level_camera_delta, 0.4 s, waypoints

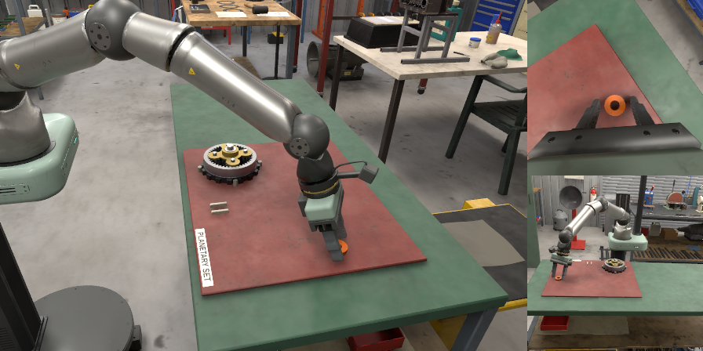R 158 498 554, 35 93 -10, -26 0 -96, 54. Camera 525, 2 54 84, 100 -4 0

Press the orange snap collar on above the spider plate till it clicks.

R500500500500499499460
